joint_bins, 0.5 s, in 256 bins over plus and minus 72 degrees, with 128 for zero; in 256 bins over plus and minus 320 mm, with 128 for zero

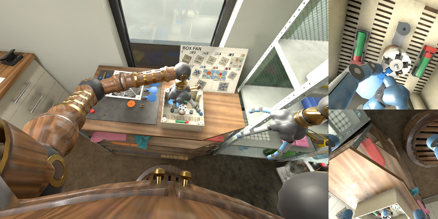R joints -69 -55 90 144 73 -109 -75, 366 -420 213, 9 15 -99, -25 96 12, 195, tips 0 -110 179, 109 0 179, 0 109 179, -109 0 179. L joints 25 58 -91 103 60 -94 139, 571 -42 70, -2 -4 -100, -47 -88 4, 106, tips 0 151 152, 14 0 181, 0 26 114, -16 -1 181. Torso joints 413. Base. Head 6 60. Camera 101 4 820, 49 5 -87, 10 -100 0

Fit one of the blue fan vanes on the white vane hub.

128 128 128 128 128 128 128 255 128 128 128 128 128 128 128 128 128 128 128 128 128 128 128 128 128 128 128 138 128 128 128 132 128 129 128 128 128 124 128 129 128 128 128 128 128 128
